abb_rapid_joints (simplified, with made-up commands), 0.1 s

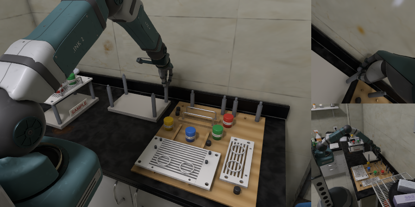R joints 10 58 77 8 5, 756 -98 125, 3 5 -100, 97 -23 1, 7, tips 15 37 125, 25 57 126, 6 62 125. Torso joints 713. Base. Camera -147 -313 601, 81 24 -53, 25 -97 -6
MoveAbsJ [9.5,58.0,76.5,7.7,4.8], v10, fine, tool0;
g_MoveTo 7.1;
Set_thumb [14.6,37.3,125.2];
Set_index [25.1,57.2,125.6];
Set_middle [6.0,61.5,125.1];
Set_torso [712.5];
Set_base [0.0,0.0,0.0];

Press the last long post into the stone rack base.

MoveAbsJ [9.5,59.9,75.5,7.5,4.8], v100, fine, tool0;
g_MoveTo 0.0;
Set_thumb [17.7,66.6,112.4];
Set_index [21.3,43.0,119.6];
Set_middle [5.7,47.6,118.9];
